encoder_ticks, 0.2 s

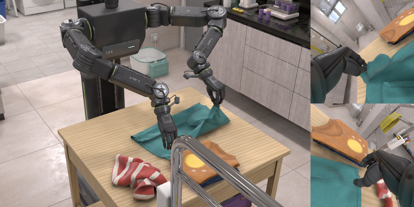R joints 93 16 -119 77 54 -58 93, 646 -76 881, 5 -2 -100, 98 -21 5, 46, tips 12 10 104, 18 68 105, 3 68 105, -10 69 102, -23 70 92. L joints 96 49 -115 112 31 -63 95, 577 204 935, 22 3 -97, -96 -13 -23, 0, tips 13 -36 104, 18 -46 106, 3 -43 105, -10 -39 102, -23 -41 91. Torso joints 720. Base. Camera 1663 -795 1776, -73 47 -50, 54 84 -1
3101,2233,698,2922,2658,1393,3111,46,12,10,104,18,68,105,3,68,105,-10,69,102,-23,70,92,3143,2609,734,3328,2399,1335,3128,0,13,-36,104,18,-46,106,3,-43,105,-10,-39,102,-23,-41,91,720,0,0,2048

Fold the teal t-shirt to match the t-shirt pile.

3101,2237,699,2925,2657,1400,3109,46,12,10,104,18,68,105,3,68,105,-10,69,102,-23,70,92,3143,2609,734,3330,2400,1331,3129,0,16,-56,94,17,-33,100,3,-38,102,-10,-39,102,-23,-41,91,720,0,0,2048
